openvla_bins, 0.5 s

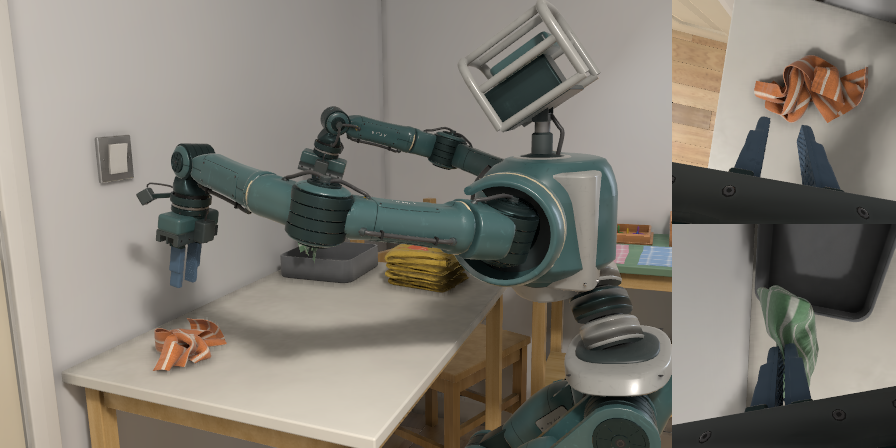R -59 -58 1636, -27 91 31, 96 29 -2, 4. L -269 94 1153, -15 96 26, 44 -17 88, 29. Base. Camera 1237, -4 -98 -19

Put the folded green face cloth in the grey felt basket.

125 121 183 122 161 151 0 128 128 128 128 128 128 68 128 128 128
